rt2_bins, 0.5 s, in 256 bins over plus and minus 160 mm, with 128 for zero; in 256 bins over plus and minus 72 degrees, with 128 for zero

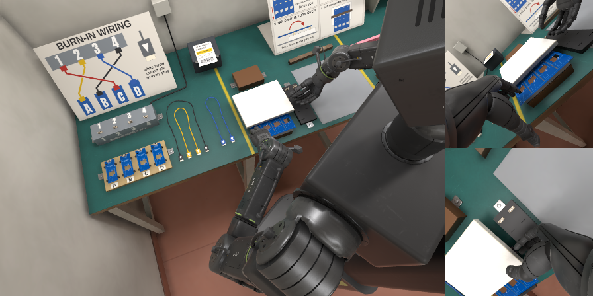R 359 -308 870, 47 80 -38, -14 -36 -92, 30, tips 12 18 104, 18 60 106, 4 61 105, -10 61 102, -23 62 92. L 329 -84 856, 7 -4 -100, -84 54 -8, 79, tips 13 6 104, 18 -85 106, 3 -85 105, -10 -86 102, -23 -82 89. Base. Camera 113 267 1738, 33 -26 -91, -76 -65 -9

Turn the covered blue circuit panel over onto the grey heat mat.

0 128 129 128 128 128 128 162 128 128 128 128 128 128 128 128 128 128 128 128 128 128 128 127 127 113 124 130 130 6 128 128 128 128 128 128 128 128 128 128 128 128 128 128 128 128 128 128
